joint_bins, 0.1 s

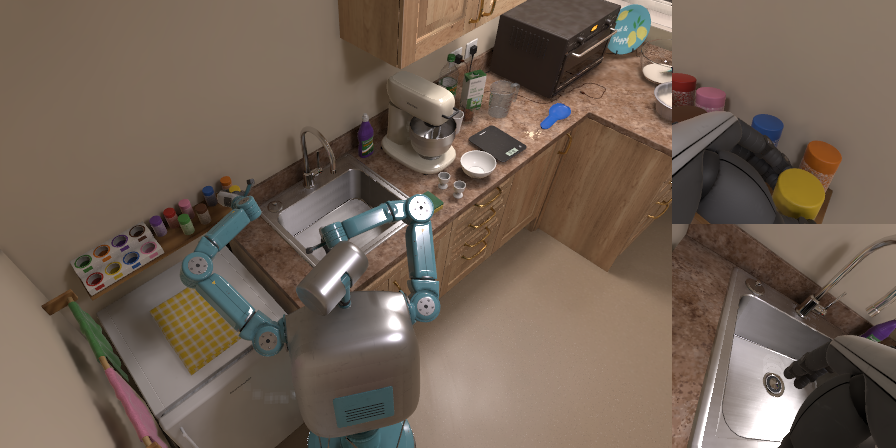R joints 137 14 -82 117 -90 98 -78, 410 3 1074, 0 0 -100, 100 0 0, 96, tips 15 -12 123, 21 106 124, 4 106 125. L joints -38 139 62 94 54 -74 153, 710 304 1139, 81 -20 -55, -24 -97 0, 35, tips 15 -17 125, 21 -67 126, 4 -67 126. Torso joints 193. Base. Camera -638 98 2399, 65 -8 -75, -19 -98 -6

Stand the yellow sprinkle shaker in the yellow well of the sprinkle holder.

128 128 128 128 128 128 128 255 128 128 128 128 128 128 128 128 128 132 128 129 126 132 127 123 54 128 128 128 128 128 128 128 128 128 128 128 128 128
